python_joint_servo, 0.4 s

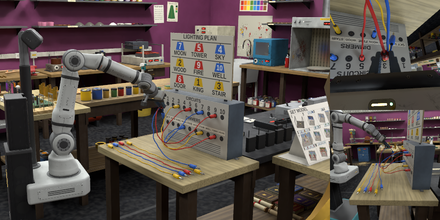R joints 5 5 110 48 37 -72, 615 54 1108, 60 40 -69, -57 82 -2, 17. Torso joints 416. Base. Camera -300 -2013 1587, 40 89 -22, 91 -41 0
arm.servo_j([0.082, 0.083, 1.913, 0.839, 0.644, -1.255])
arm.gripper.move(0.017)
torso.move(0.416)
base.move(0.000, 0.000, 0.000)

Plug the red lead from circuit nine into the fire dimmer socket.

arm.servo_j([0.098, 0.218, 1.901, 0.888, 0.436, -1.185])
arm.gripper.move(0.000)
